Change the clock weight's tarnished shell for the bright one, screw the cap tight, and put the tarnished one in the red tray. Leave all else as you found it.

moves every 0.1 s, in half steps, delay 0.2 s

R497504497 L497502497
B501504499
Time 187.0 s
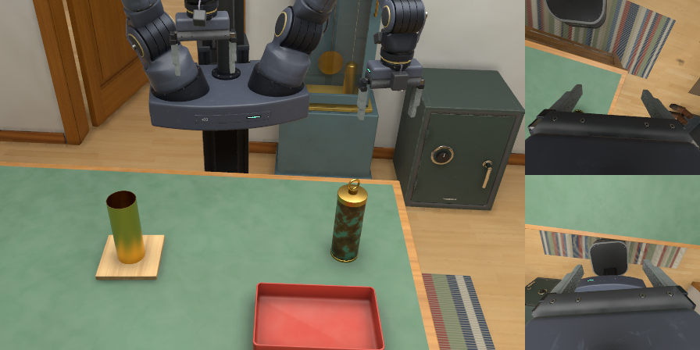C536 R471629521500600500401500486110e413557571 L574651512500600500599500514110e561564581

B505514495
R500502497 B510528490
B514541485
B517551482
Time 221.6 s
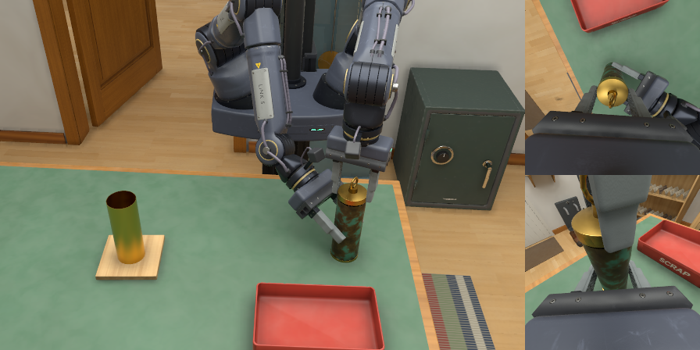C536 R548681446566547441433500426055e499588522 L546658448500600500407500538055e564584523

L498500504500496500500
hold
hold
L498500504500502500511
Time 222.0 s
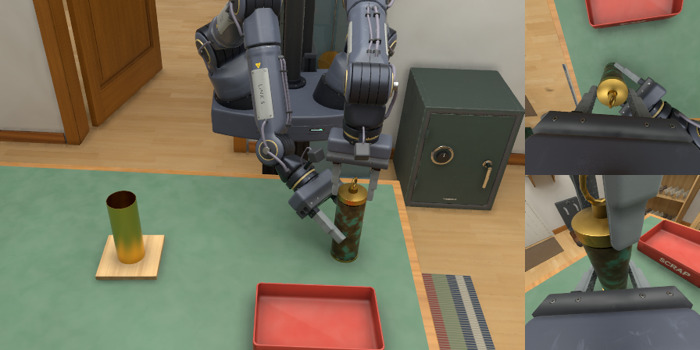C536 R548681446566547441433500426055e499588522 L546658448500600500403500524055e556585525

hold
hold
hold
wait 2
L498502501500520500500
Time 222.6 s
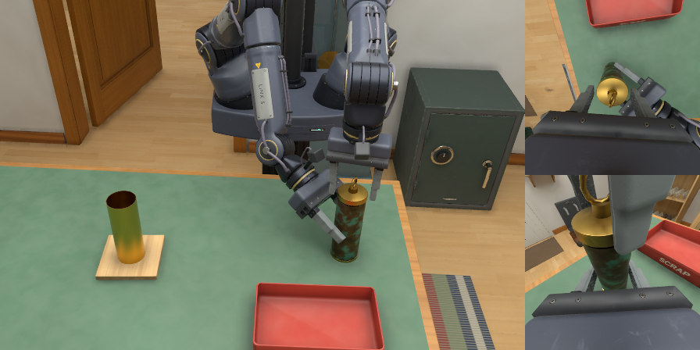C536 R548681446566547441433500426055e499588522 L546658448500600500403500525066e556585525

L498502501500562500500
L498502501500596500500
L498500501500610500500
L498500501499612498500
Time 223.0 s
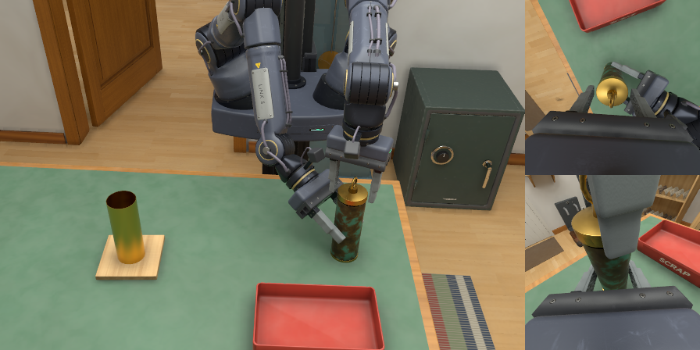C536 R548681446566547441433500426055e499588522 L546658448500600500414500551066e557585525

L497500503499612498500
L497502503500614500500
L500502503502612499500
L500500503500612500500
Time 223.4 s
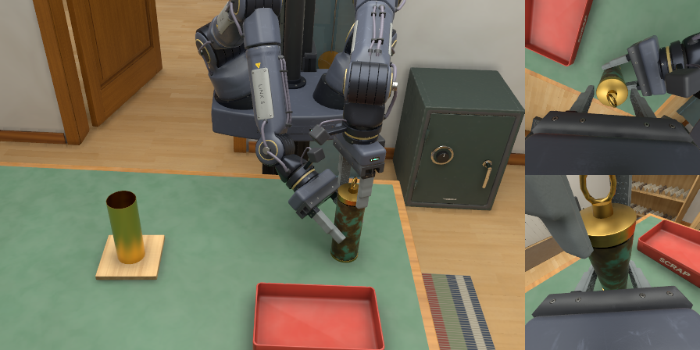C536 R548681446566547441433500426055e499588522 L546658448500600499477501597066e561584524

L497500503500612500500
L497500503500612500500
L497502503500614500500
L498502501500612500500
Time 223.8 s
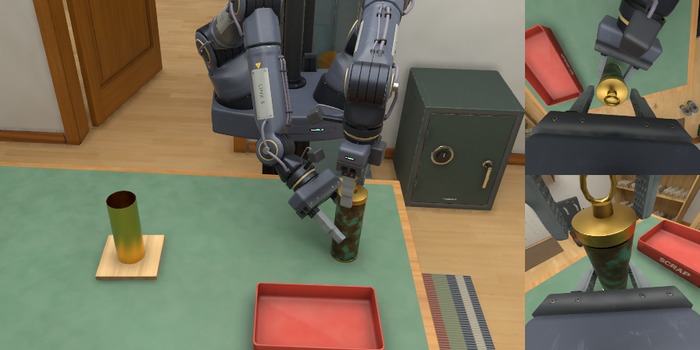C536 R548681446566547441433500426055e499588522 L546658448500600500553500585066e566585523

L498502501499610498500
L497502503499612498500
L498500504500614500500
L500502503502614499500
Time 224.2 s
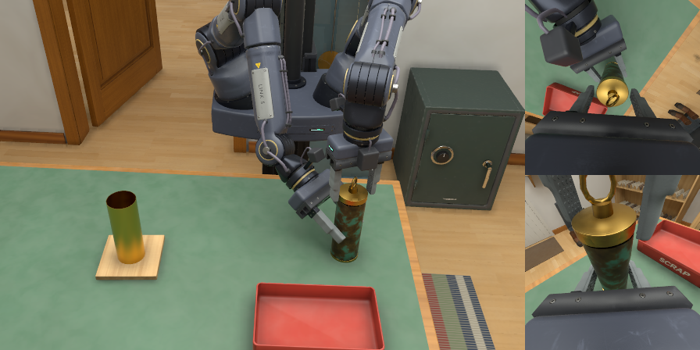C536 R548681446566547441433500426055e499588522 L546658448500600499598500520066e570585522

L498500501502614499500
L497502503500610500500
L497502503500612500500
L500502503499612498500
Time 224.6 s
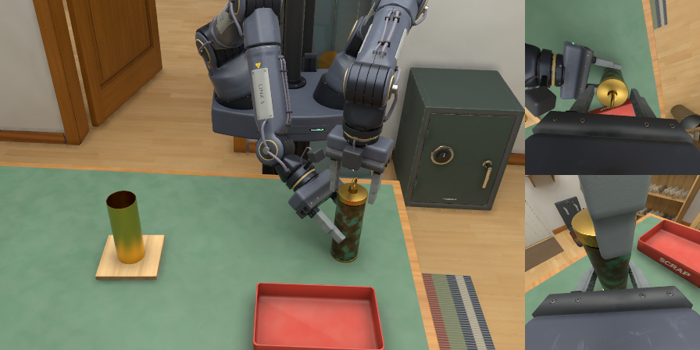C536 R548681446566547441433500426055e499588522 L546658448500600500582500443066e573587521

L498500501499612498500
L498500501500614500500
L497502503500612500500
L497502503500614500500
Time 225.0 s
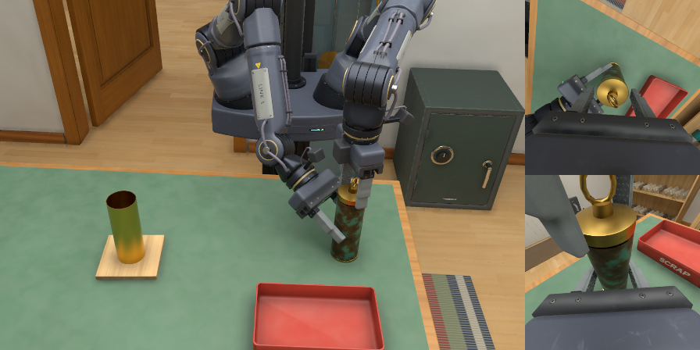C536 R548681446566547441433500426055e499588522 L546658448500600500517500401066e577588520

L497502503500614500500
L498502501500612500500
L498502501499614498500
L498500501499612498500
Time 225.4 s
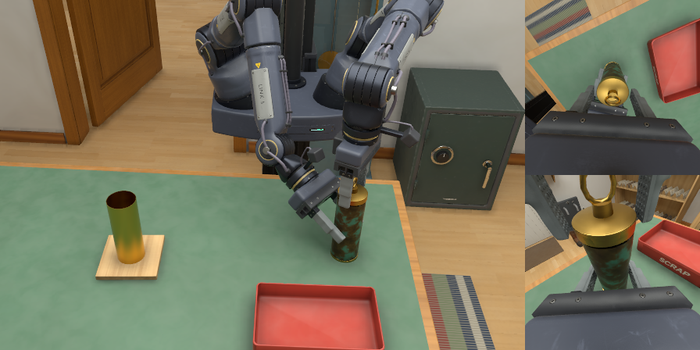C536 R548681446566547441433500426055e499588522 L546659448500600500440500420066e580590518

L498500504500612500500
L498500501500612500500
L497502503500614500500
L498502501500592500500
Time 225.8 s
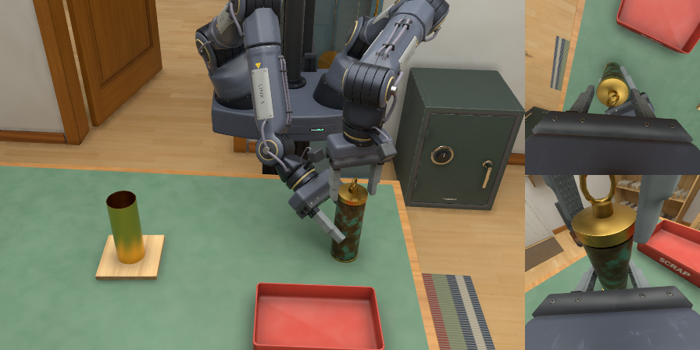C536 R548681446566547441433500426055e499588522 L546659448500600500401500487066e583592517

L500502503500550500500
L498500501500516500500
L497500503
hold
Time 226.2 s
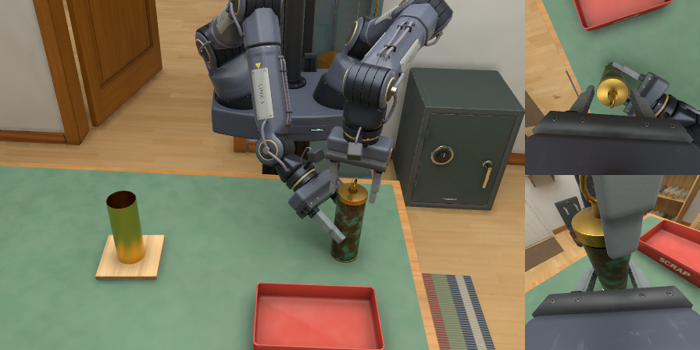C536 R548681446566547441433500426055e499588522 L546659448500600500408500539066e585594516

hold
L498500501500500500460
L498500501500500500460
L498502501500500500460
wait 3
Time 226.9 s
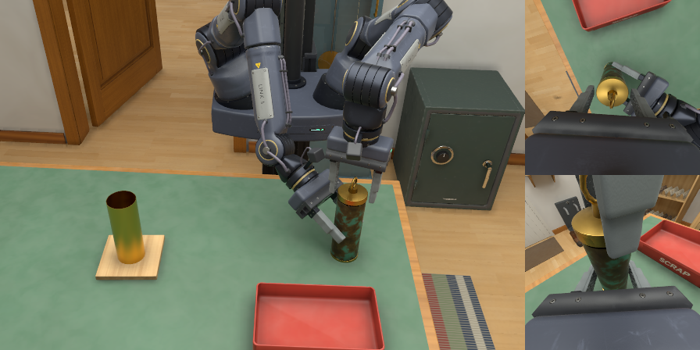C536 R548681446566547441433500426055e499588522 L546659448500600500408500539066e585594516

hold
L498500504499500498490
L498500504499494498490
L498500504500460500490e500498500
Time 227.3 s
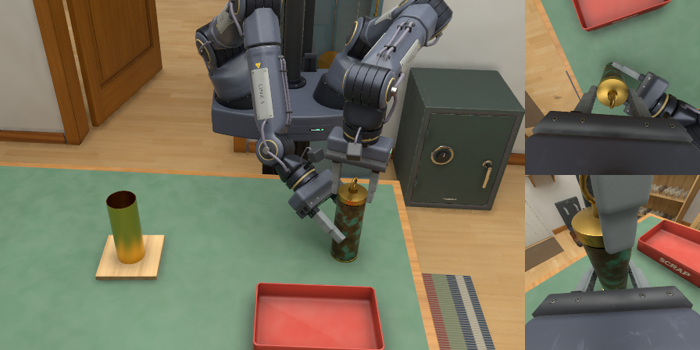C536 R548681446566547441433500426055e499588522 L546659448500600500408500539057e585594516

L497500503500418500500
L497500503500392500500
L497500503500388500500
L497500503500386500500
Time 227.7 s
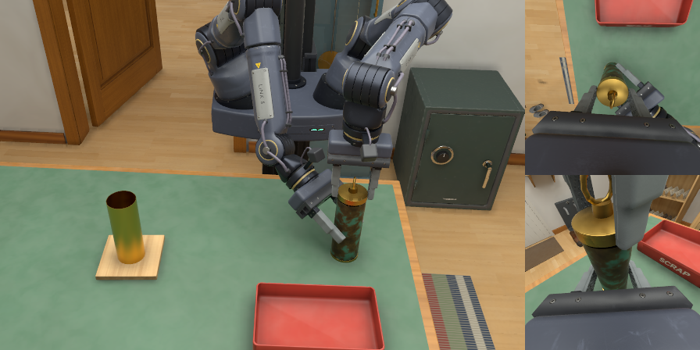C536 R548681446566547441433500426055e499588522 L546659448500600500400500502057e584593516

L498500504500386500500
L498500504500386500500
L498500504500386500500
L498500504500386500500
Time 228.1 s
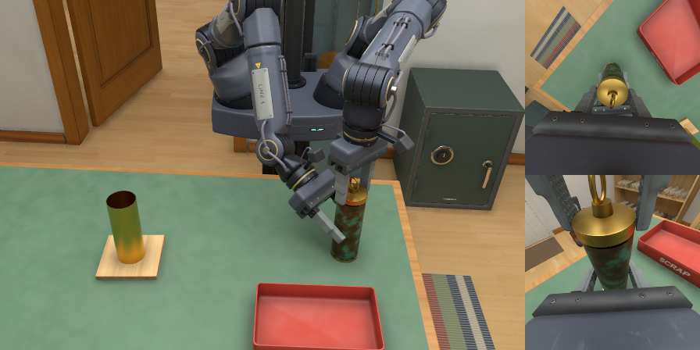C536 R548681446566547441433500426055e499588522 L546659448500600500429500429057e582591518

L498500504500388500500
L498500504500388500500
L498500504500386500500
L498500504500386500500
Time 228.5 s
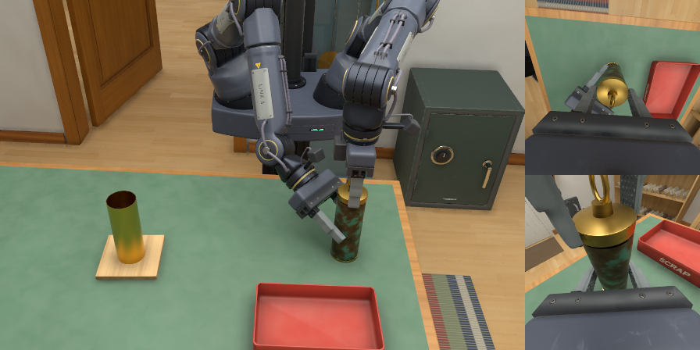C536 R548681446566547441433500426055e499588522 L546659448500600500501500400057e578589519

L498500504500388500500
L498500504500388500500
L498500504500388500500
L498500504500388500500
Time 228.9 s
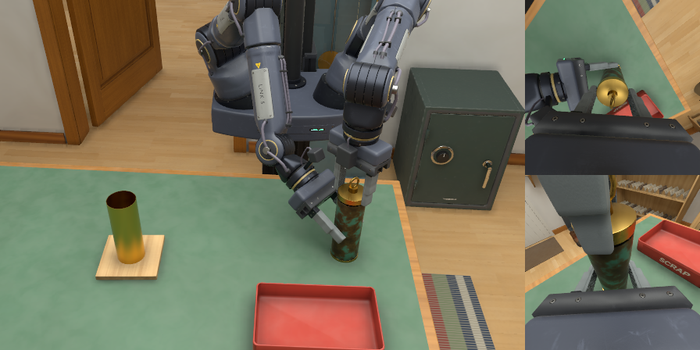C536 R548681446566547441433500426055e499588522 L546659448500600500573500432057e575587520

L498500504500386500500e487496503
L498500504500388500500
L498500504500386500500
L498498504500388500500
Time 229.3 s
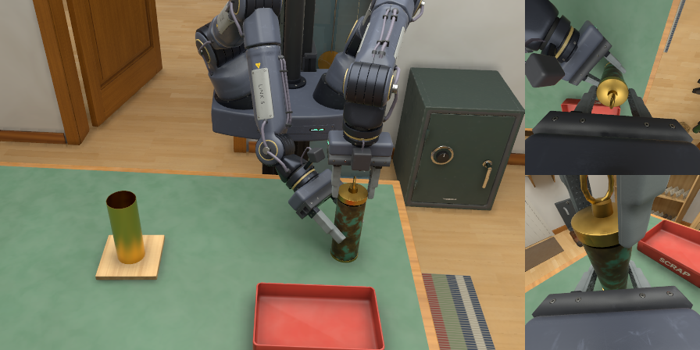C536 R548681446566547441433500426055e499588522 L546659448500600499600500506057e571586521

L498498504500386500500
L498496504500386500500
L498496504500386500500
L497494503500388500500
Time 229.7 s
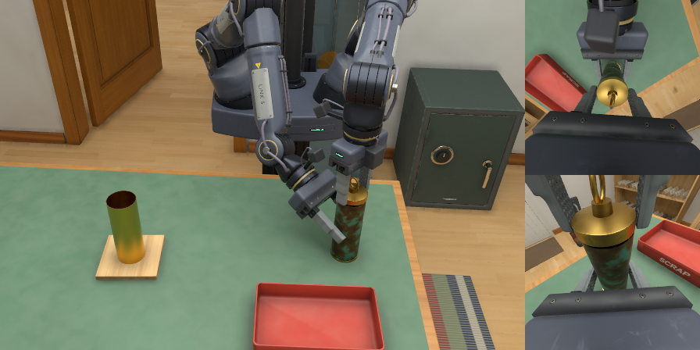C536 R548681446566547441433500426055e499588522 L546659448500600500557500582057e566585523

L497494503498390501500
L497494503498388501500
L497492503500388500500
L497492503500386500500
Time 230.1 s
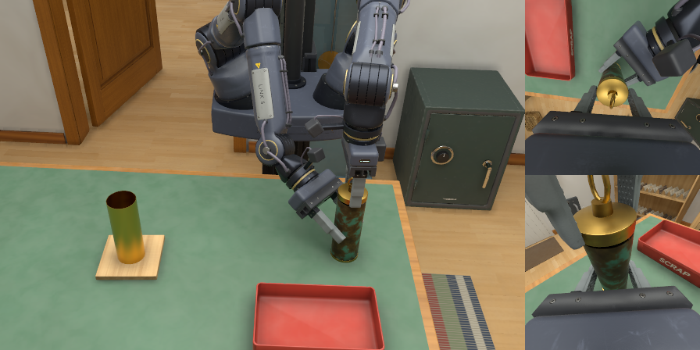C536 R548681446566547441433500426055e499588522 L546659448500600500491500600057e563585523

L497492503500386500500
L498496504500388500500
L500502503500392500500
L498502501500426500500
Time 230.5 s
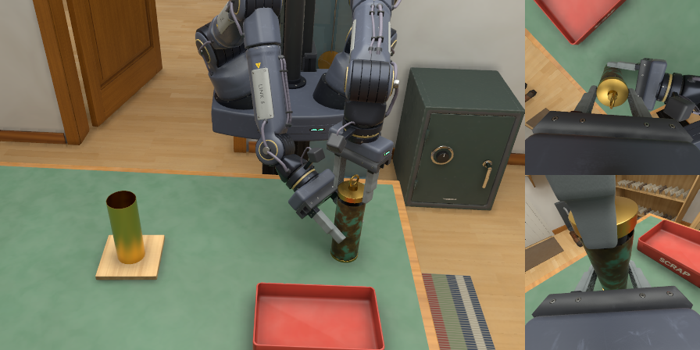C536 R548681446566547441433500426055e499588522 L546657448500600500422500562057e559584524

hold
Le490502501
L500500503499500498500
hold
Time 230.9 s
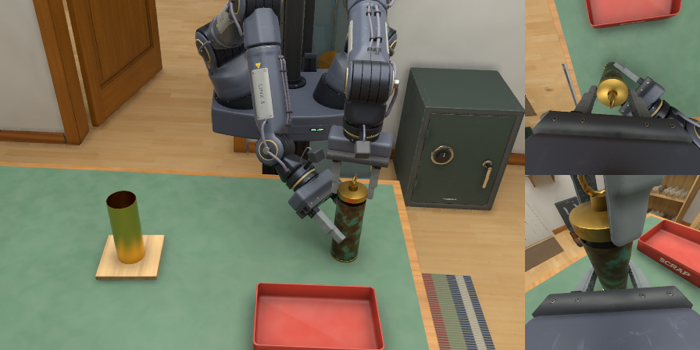C536 R548681446566547441433500426055e499588522 L546657448500600500403500525056e556585525

hold
L497496503
L497490503
L497484503
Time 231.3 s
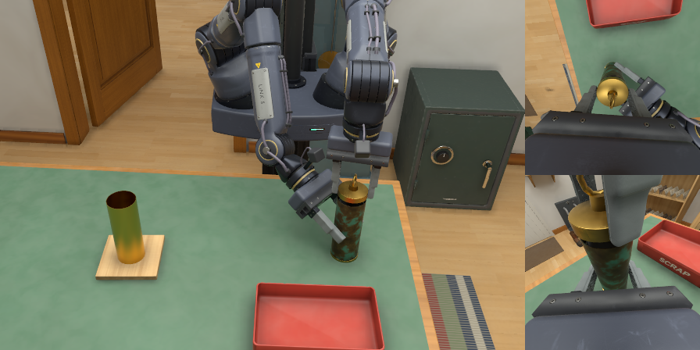C536 R548681446566547441433500426055e499588522 L546657448500600499403500524056e555585525

L500482503
L501468504
L505456509
L520452530
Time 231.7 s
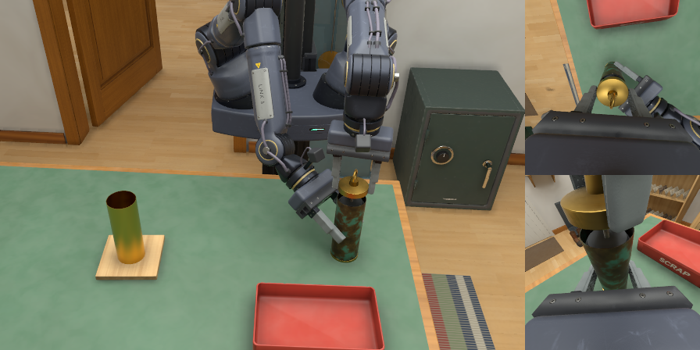C536 R548681446566547441433500426055e499588522 L546654448500600499403500524056e555584526

L539458556
L555474577
R498500504 L561490587
R500494503 L565500592
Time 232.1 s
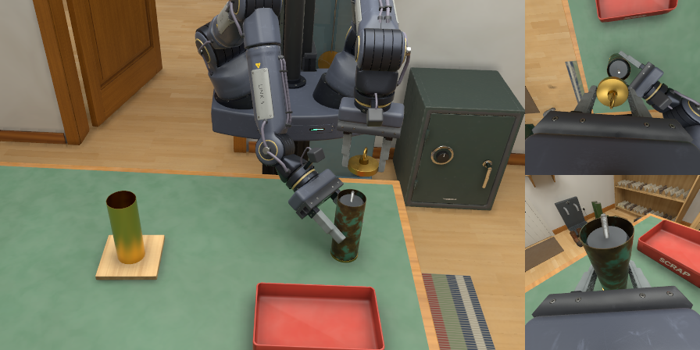C536 R548681446566547441433500426055e499588522 L552645456500600499403500524056e558577532

R498484501 L562502589
R498466501 L555500577
R498450501 L544500565
R498432501 L532500547
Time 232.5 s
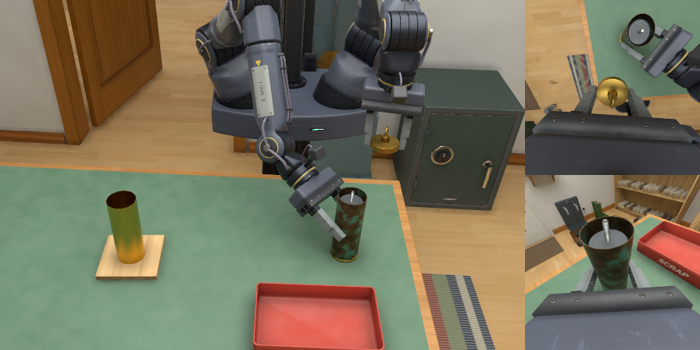C536 R548679446565547441433500426055e499587523 L566645474500600499403500525056e566564547

R496418501 L520500530
R497412503e467450541 L507500515
R498412501
R498410501
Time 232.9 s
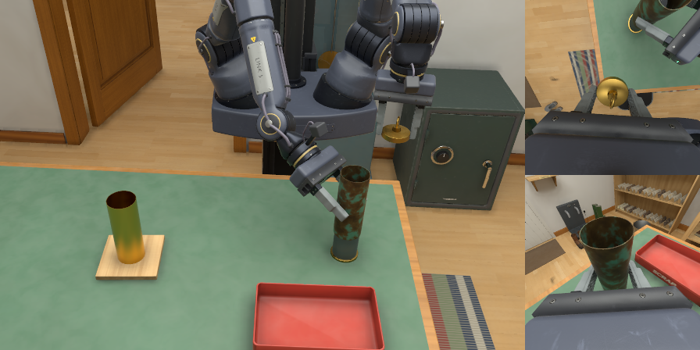C536 R548664446565547441433500426055e493579528 L572645482500600499403500524056e572559555

R497414503
R498418501
R498432501
R500450503
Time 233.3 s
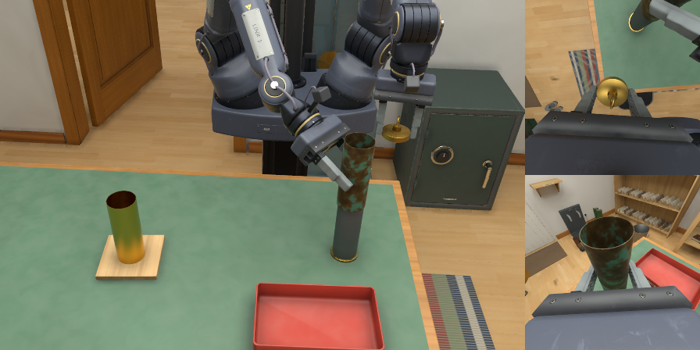C536 R548646446565547441433500426055e486571536 L572645482500600499403500524056e572559556

R498470504
R497486503
hold
hold
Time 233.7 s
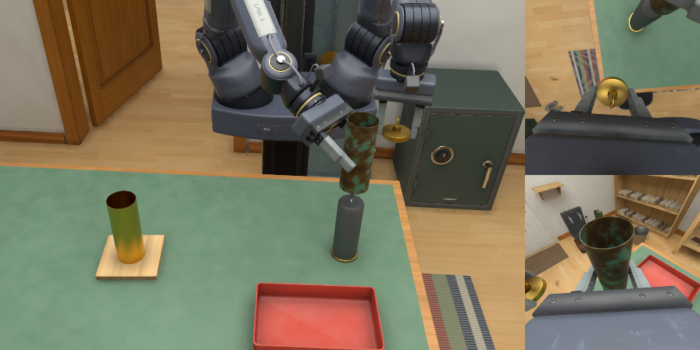C536 R548637446565547441433500426055e483567540 L572645482500600499403500524056e572559556

hold
hold
hold
R498502504
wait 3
R494500492
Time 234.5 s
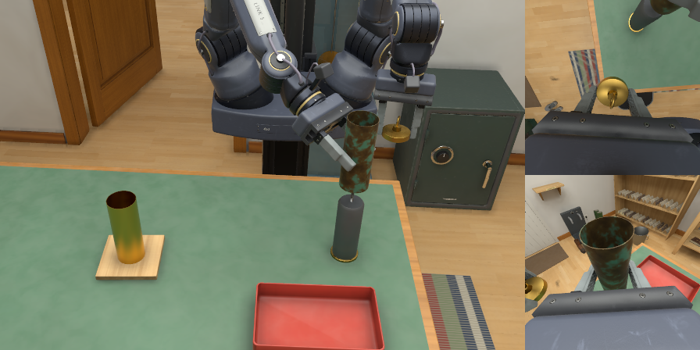C536 R548637446566547441433500426055e483567541 L572645482500600499403500524056e572559556

R489500481
R481500459
R472500440
R465504419
R462508409
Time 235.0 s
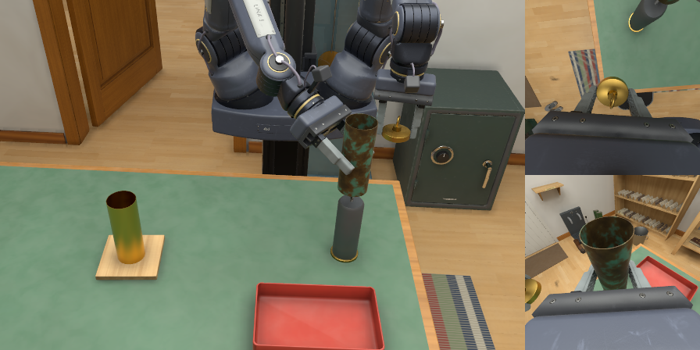C536 R547637442566547441433500426055e484568538 L572645482500600499403500524056e572559556

R459520406
R460532410
R462548415
R464558420
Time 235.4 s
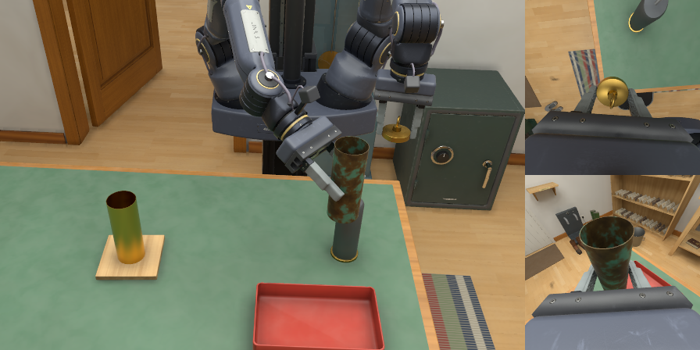C536 R540639424566547441433500426055e487578528 L572645482500600499403500524056e572559556

R466568423
R471574432
R476584447
R480594462
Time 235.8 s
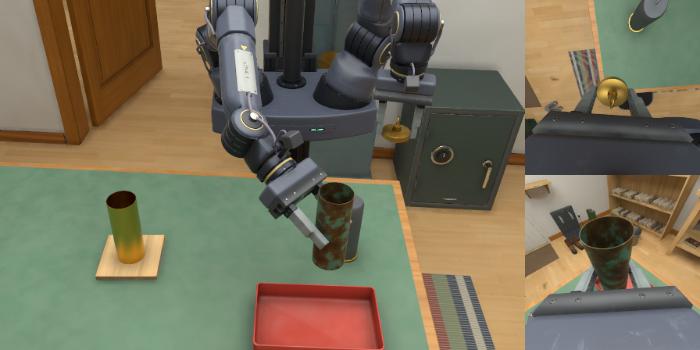C536 R533650406566547441433500426055e487596514 L572645482500600499403500524056e572559556

R489594478
R494588492
R497570500
R497552503
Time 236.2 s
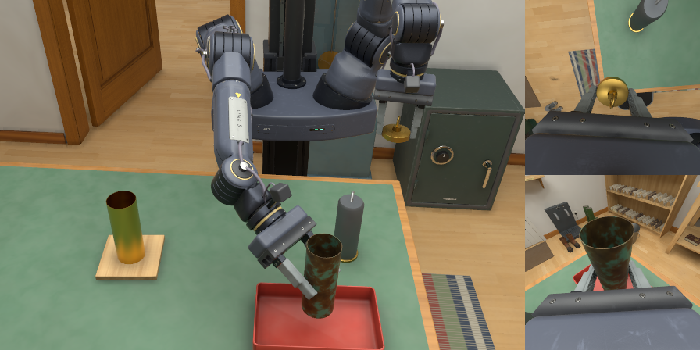C536 R529669398566547441433500426055e486615506 L572645482500600499403500524056e572559556

R498530501
R498520504
R500510503
hold
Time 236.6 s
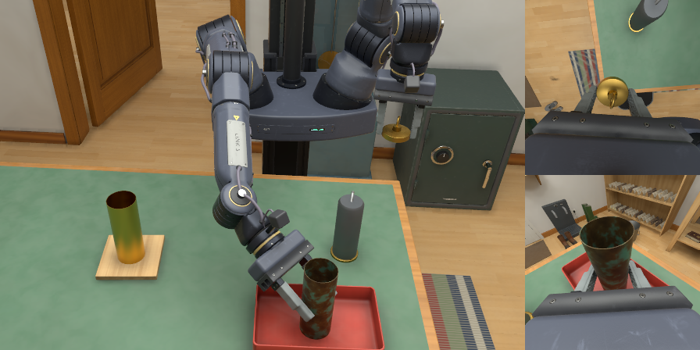C536 R529680397566547441433500426055e485623504 L572645482500600499403500524056e572559556

hold
R498504501500500500535
hold
hold
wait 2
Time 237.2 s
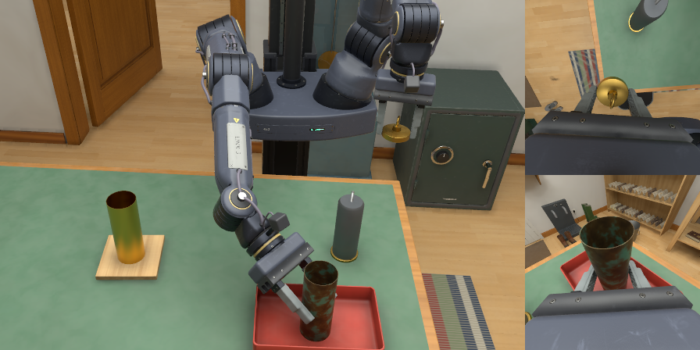C536 R529681397566547441433500426055e485624504 L572645482500600499403500524056e572559556

hold
R498498504
hold
hold
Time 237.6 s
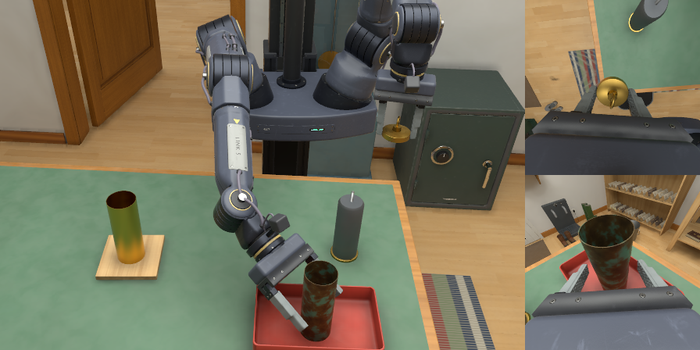C536 R529682397565547441433500426090e485624504 L572645482500600499403500524056e572559556

R495490504
R491478508
R485454513499504498500
R480436520500506500500
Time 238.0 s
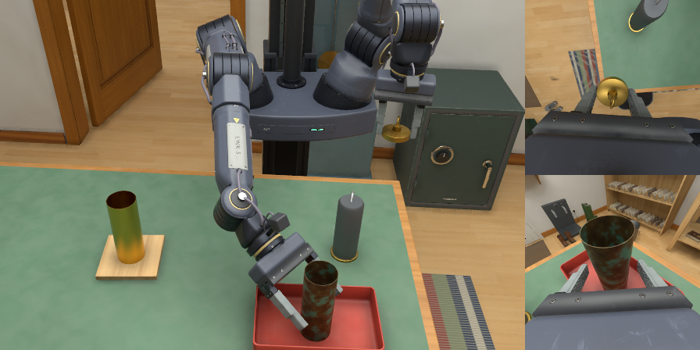C536 R529681397565547441433500426090e485623504 L572645482500600499403500524056e572559556

R473414523500510500500
R468406527500512500500
R461404531500514500500
R455414536500514500500 L498500501500500500500
